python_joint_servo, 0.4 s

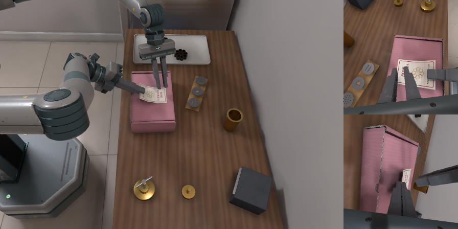R joints 103 11 -118 120 -144 85 31, 658 5 106, 82 2 -57, 57 2 82, 0. L joints 91 25 -88 79 -79 64 -22, 740 18 127, 14 -48 -86, -96 -30 1, 16. Torso joints 660. Base. Camera 695 -633 949, 8 53 -85, 100 -5 6
right.servo_j([1.798, 0.197, -2.059, 2.087, -2.518, 1.476, 0.535])
right.gripper.move(0.000)
left.servo_j([1.582, 0.443, -1.535, 1.378, -1.382, 1.115, -0.375])
left.gripper.move(0.016)
torso.move(0.660)
base.move(0.000, 0.000, 0.000)

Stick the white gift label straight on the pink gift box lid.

right.servo_j([1.796, 0.194, -2.066, 2.088, -2.522, 1.475, 0.543])
right.gripper.move(0.013)
left.servo_j([1.529, 0.414, -1.557, 1.373, -1.428, 1.062, -0.373])
